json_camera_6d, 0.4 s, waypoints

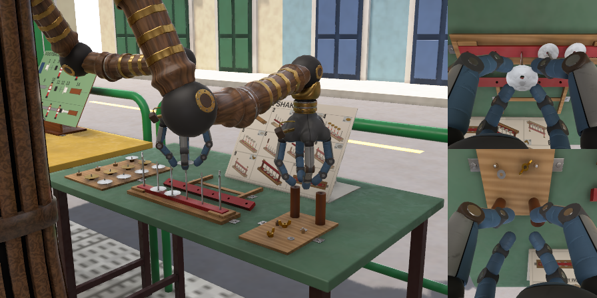R 211 79 1349, 2 97 24, -4 -24 97, 39, tips 0 -30 179, 29 0 179, 0 29 179, -29 0 179. L -111 34 1473, 2 97 24, -100 3 -4, 44, tips 0 32 178, 32 0 178, 0 -32 178, -32 0 178. Base. Camera 520, -2 -97 -24
{"right": {"position": [0.211, 0.079, 1.349], "rotation": [-0.999, 0.030, -0.037, -0.043, -0.241, 0.970], "gripper": 0.039, "thumb": [0.000, -0.030, 0.179], "index": [0.029, 0.000, 0.179], "middle": [0.000, 0.029, 0.179], "ring": [-0.029, 0.000, 0.179]}, "left": {"position": [-0.111, 0.034, 1.473], "rotation": [0.047, 0.243, -0.969, -0.999, 0.033, -0.041], "gripper": 0.044, "thumb": [0.000, 0.032, 0.178], "index": [0.032, 0.000, 0.178], "middle": [0.000, -0.032, 0.178], "ring": [-0.032, 0.000, 0.178]}, "base": [0.000, 0.000, 0.000]}

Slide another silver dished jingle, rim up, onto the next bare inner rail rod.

{"right": {"position": [0.211, 0.080, 1.349], "rotation": [-0.999, 0.030, -0.037, -0.043, -0.240, 0.970], "gripper": 0.040, "thumb": [0.000, -0.030, 0.179], "index": [0.030, 0.000, 0.179], "middle": [0.000, 0.030, 0.179], "ring": [-0.030, 0.000, 0.179]}, "left": {"position": [-0.110, 0.074, 1.483], "rotation": [0.047, 0.243, -0.969, -0.999, 0.032, -0.041], "gripper": 0.030, "thumb": [0.000, 0.028, 0.178], "index": [0.028, 0.000, 0.176], "middle": [0.000, -0.027, 0.176], "ring": [-0.027, 0.000, 0.176]}, "base": [0.000, 0.000, 0.000]}
